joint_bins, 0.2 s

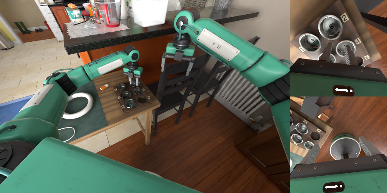R joints 91 11 -72 80 -92 109 -111, 613 17 251, 0 0 -100, 0 -100 0, 110. L joints 71 40 -67 87 75 -99 40, 659 264 74, -1 0 -100, -4 -100 0, 36. Torso joints 549. Camera 132 25 559, 65 20 -74, 29 -96 0

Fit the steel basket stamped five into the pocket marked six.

128 128 128 128 128 128 128 255 131 118 123 108 126 134 119 83 129
